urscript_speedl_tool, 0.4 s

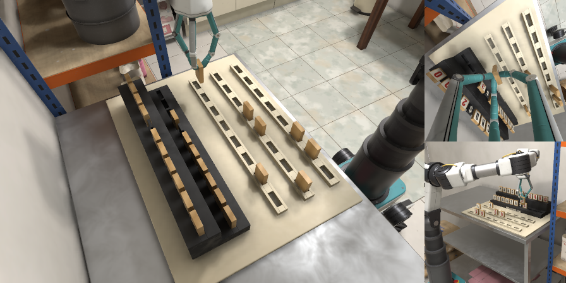R -61 472 581, -4 100 -5, 84 0 -54, 6, tips 0 -8 197, 13 8 199, -5 -1 197. Base. Camera 1457, -4 81 58, 100 5 0

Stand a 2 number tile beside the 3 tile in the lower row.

speedl(in_tool([-0.151, -0.074, 0.088, -0.03, -0.01, -0.03]), a=5)
rq_move(255)
set_thumb([0.000, 0.000, 0.000])
set_index([0.001, -0.004, 0.000])
set_middle([0.000, 0.000, 0.000])
set_base([0.000, 0.000, 0.000])
